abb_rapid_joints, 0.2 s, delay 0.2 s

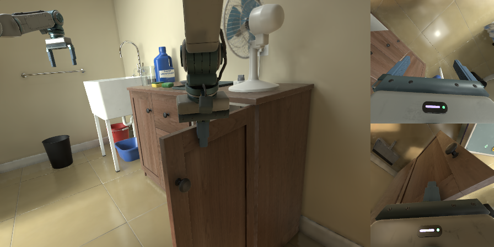R joints -43 45 99 42 -38 -7, 227 -494 740, 27 6 -96, -23 97 0, 0. L joints 45 0 62 0 -107 0, 725 239 988, 0 0 -100, 0 100 0, 110. Torso joints 891. Camera -241 -540 922, 95 17 -27, 16 -98 -9
T_ROB_R: MoveAbsJ [-42.8,45.5,99.1,42.4,-38.0,-6.9], vmax, fine, tool0;
T_ROB_R: g_MoveTo 0.0;
T_ROB_L: MoveAbsJ [44.5,0.0,62.2,0.0,-106.7,0.0], vmax, fine, tool0;
T_ROB_L: g_MoveTo 110.0;
Set_torso [891.2];

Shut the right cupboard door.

T_ROB_R: MoveAbsJ [-32.7,31.4,102.3,26.2,-45.7,5.4], vmax, fine, tool0;
T_ROB_L: MoveAbsJ [44.6,0.0,62.1,0.0,-106.7,0.0], vmax, fine, tool0;
